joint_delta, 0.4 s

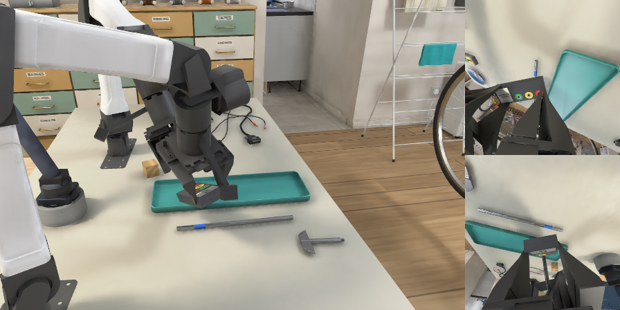R joints 32 2 103 65 71 -88, 325 -116 118, -3 37 -93, -86 -49 -17, 54. L joints 59 -1 109 45 99 61, 238 -15 117, 37 -30 -88, -1 95 -32, 3. Camera 334 -670 477, 6 89 -46, 100 -7 0

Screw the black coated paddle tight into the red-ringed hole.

R500500500497500500490 L500500500496498026497
